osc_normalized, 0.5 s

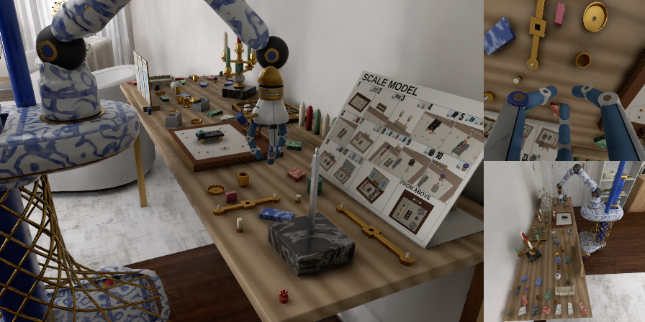R 495 -273 845, -1 0 -100, 25 97 0, 28, tips 0 -22 146, 19 11 147, -19 11 147. Base. Camera 78 -1082 1231, 36 84 -40, 92 -39 0

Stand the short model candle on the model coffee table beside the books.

[0.137, -0.554, -0.045, 0.002, -0.007, -0.354, 0.60, 0.000, 0.000, 0.000, 0.000, 0.000, 0.000, 0.000, 0.000, 0.000, 0.000, 0.000, 0.000]
